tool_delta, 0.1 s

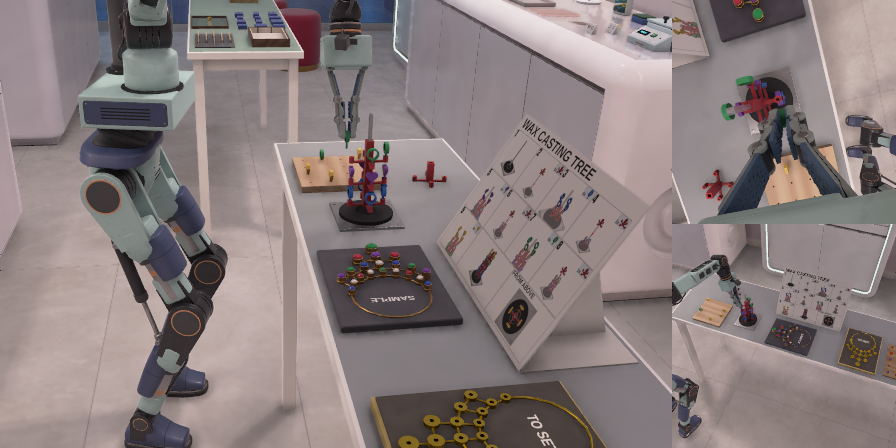R 37 472 1435, 5 96 -26, -99 0 -17, 7. Base. Camera 658, 1 43 90, 100 -3 0

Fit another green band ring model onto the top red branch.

R521494508500501500501 B500500500
